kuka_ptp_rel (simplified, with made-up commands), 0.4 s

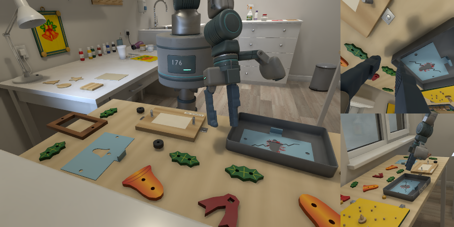R joints -21 54 99 71 2 -71, 652 242 73, 40 19 -90, -36 93 3, 41. Torso joints 252. Base. Camera 1124 205 340, -85 -24 -47, -25 97 -3

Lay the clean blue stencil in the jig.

PTP_REL {A1 13.15, A2 2.71, A3 -6.42, A4 -17.64, A5 17.21, A6 -10.36}
